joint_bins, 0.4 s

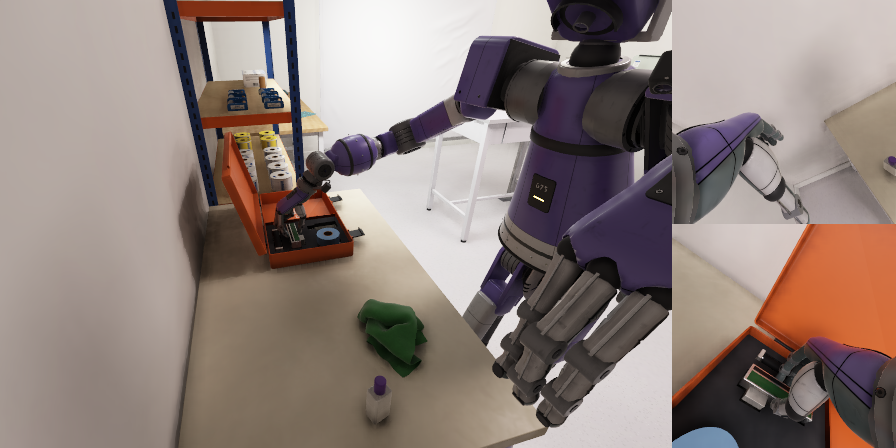R joints 23 56 -19 81 50 -48 14, 467 -449 55, -3 2 -100, 99 -13 -3, 23, tips 15 27 124, 24 65 125, 7 65 125, -10 43 56. L joints 66 60 -18 108 64 -101 25, 461 345 412, 0 0 -100, -100 0 0, 96, tips 15 12 123, 21 -106 124, 4 -106 125, -13 -107 122. Torso joints 526. Base. Camera 675 431 599, -32 -80 -50, -93 38 -1

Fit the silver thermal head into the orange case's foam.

128 127 127 126 128 129 127 23 128 127 128 128 128 128 128 128 128 128 128 128 128 128 128 128 128 128 128 255 128 128 128 128 128 128 128 128 128 128 128 128 128 128 128 128
